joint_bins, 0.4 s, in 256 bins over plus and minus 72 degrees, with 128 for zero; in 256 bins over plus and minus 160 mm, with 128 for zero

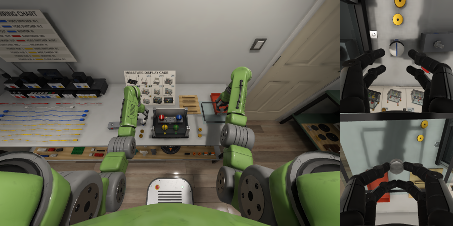R joints 17 12 65 34 56 -142 -51, 568 -346 222, 0 0 -100, 0 100 0, 20, tips 18 -17 145, 18 19 146, -18 5 141, -18 -4 141. L joints 2 9 44 49 136 125 44, 573 215 104, 1 0 -100, 0 100 0, 42, tips 19 29 146, 18 -29 146, -18 -29 146, -18 29 146. Torso joints 785. Base. Head 0 55. Camera 107 -1 821, 57 0 -82, 0 -100 0

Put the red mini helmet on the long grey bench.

128 128 128 128 128 128 128 10 128 128 128 129 128 128 128 128 128 128 128 128 114 127 151 120 97 157 118 87 128 129 129 128 128 128 128 128 128 128 128 129 128 128 128 128 128 128
